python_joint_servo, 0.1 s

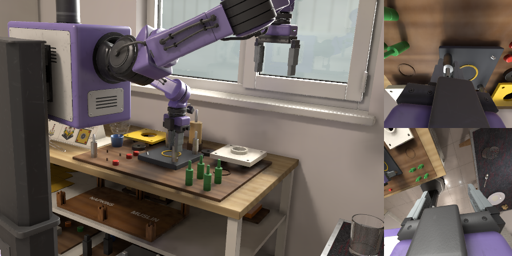R joints 161 66 35 99 -22 -123 66, 449 -400 420, 0 0 -100, 0 -100 0, 94. L joints 88 13 70 85 -67 -82 -87, 476 -5 92, -1 0 -100, 6 100 0, 24. Torso joints 826. Base. Camera -537 -947 515, 74 63 -24, 66 -75 4
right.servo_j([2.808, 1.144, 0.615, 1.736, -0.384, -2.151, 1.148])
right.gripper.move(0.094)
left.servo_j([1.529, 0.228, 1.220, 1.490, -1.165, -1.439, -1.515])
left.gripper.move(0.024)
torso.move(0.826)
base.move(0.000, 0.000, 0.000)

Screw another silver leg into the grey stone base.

right.servo_j([2.805, 1.140, 0.617, 1.729, -0.381, -2.151, 1.145])
left.servo_j([1.472, 0.241, 1.287, 1.485, -1.206, -1.504, -2.111])
left.gripper.move(0.001)
torso.move(0.824)
